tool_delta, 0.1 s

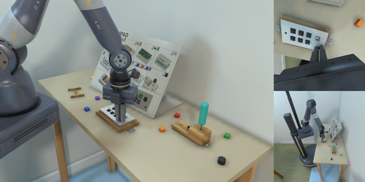R -51 463 755, 0 100 0, 94 0 -34, 6. Camera 1308, 1 43 90, 100 -1 0

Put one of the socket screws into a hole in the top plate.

R500499501500500557497
